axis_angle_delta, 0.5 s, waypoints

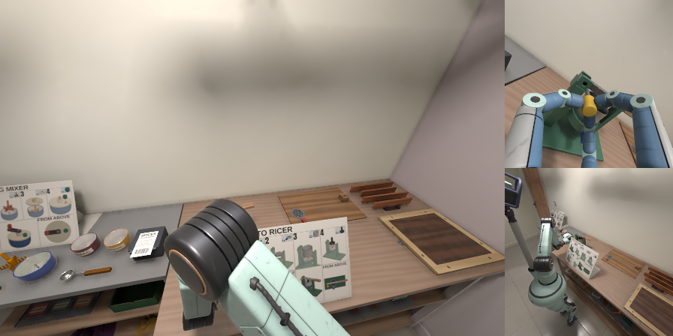R 511 311 174, 100 3 0, 3 -98 18, 15, tips 0 -17 131, 13 9 132, -12 8 132. Base. Camera 57 195 731, 84 -14 -53, -17 -99 0

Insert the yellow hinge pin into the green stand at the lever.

position: 1.2 0.4 -0.1; rotation: 0.02 0.05 1.00 1.9; gripper: 0.1; thumb: 0.0 0.6 -0.4; index: -0.8 -0.6 -0.5; middle: 0.8 -0.4 -0.5
base: 0.0 0.0 0.0
